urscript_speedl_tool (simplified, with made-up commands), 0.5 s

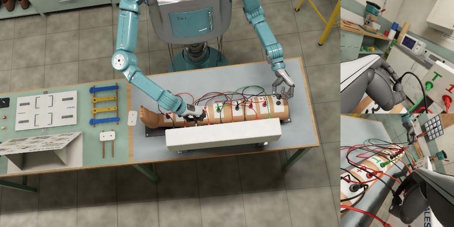R -90 1599 483, 2 95 -32, 100 0 9, 1, tips 17 35 106, 18 58 108, 6 45 65. L 298 1604 576, -39 38 -84, -90 2 43, 2, tips 18 -34 106, 19 -57 107, 7 -45 65. Base. Camera 1808, -12 94 31, 99 13 0

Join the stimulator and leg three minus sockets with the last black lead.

right: speedl(in_tool([0.002, -0.001, 0.011, -0.01, 0.02, -0.01]), a=5)
right: rq_move(255)
right: set_thumb([0.000, 0.000, 0.000])
right: set_index([0.000, 0.000, 0.000])
right: set_middle([0.000, 0.000, 0.000])
left: speedl(in_tool([-0.017, -0.001, 0.008, 0.00, 0.00, 0.00]), a=5)
left: rq_move(255)
left: set_thumb([0.000, 0.000, 0.000])
left: set_index([0.000, 0.000, 0.000])
left: set_middle([0.000, 0.000, 0.000])
set_base([0.000, 0.000, 0.000])
